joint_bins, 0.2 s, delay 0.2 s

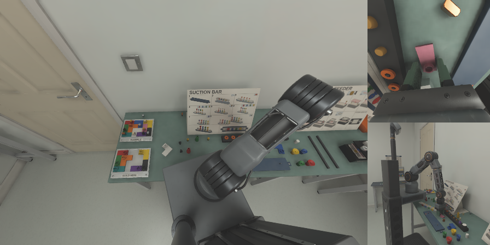R joints 72 45 122 0 13 17, 171 -339 21, 0 0 -100, -100 -1 0, 37. Torso joints 571. Base. Camera 7 145 785, 52 -16 -84, -30 -95 0

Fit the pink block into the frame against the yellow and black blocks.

128 128 128 128 128 128 0 128 128 128 128
